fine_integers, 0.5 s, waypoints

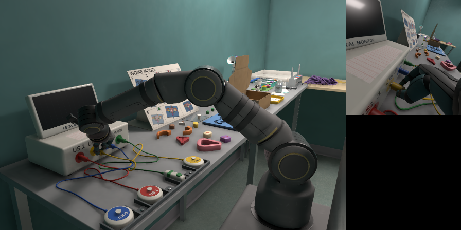R 626 67 57, 50 -3 -87, -5 -100 0, 3, tips 9 29 103, 13 50 105, 6 38 53. Base. Camera -9 642 431, 50 -82 -29, -85 -52 0
62624,6688,5682,30216,-689,8021,274,899,2892,10346,1303,5049,10543,551,3802,5262,0,0,0

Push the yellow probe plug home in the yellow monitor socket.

63308,6893,5510,30246,-603,8085,0,1753,6094,8674,2007,1731,8561,543,3805,5257,27,62,6
